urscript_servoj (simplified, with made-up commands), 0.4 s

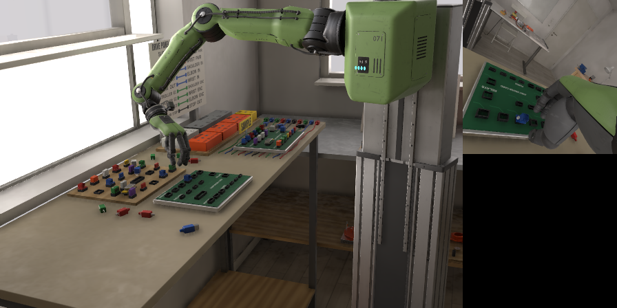R joints -58 107 71 69 36, 355 -471 79, 11 18 -98, 11 98 19, 29, tips 15 24 124, 24 69 126, 7 66 125, -10 40 62. Torso joints 781. Base. Camera 1311 616 545, -70 -65 -30, -67 74 -4
servoj([-1.0097, 1.8651, 1.2396, 1.2024, 0.6248])
rq_move(179)
set_thumb([0.015, 0.024, 0.124])
set_index([0.024, 0.069, 0.126])
set_middle([0.007, 0.066, 0.125])
set_ring([-0.010, 0.040, 0.062])
set_torso([0.781])
set_base([0.000, 0.000, 0.0000])

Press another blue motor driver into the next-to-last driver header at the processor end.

servoj([-1.0486, 1.9072, 0.9511, 1.4691, 0.5936])
rq_move(178)
set_thumb([0.014, 0.024, 0.124])
set_index([0.024, 0.068, 0.125])
set_middle([0.007, 0.069, 0.125])
set_ring([-0.010, 0.040, 0.066])
set_base([0.000, 0.000, -0.0005])
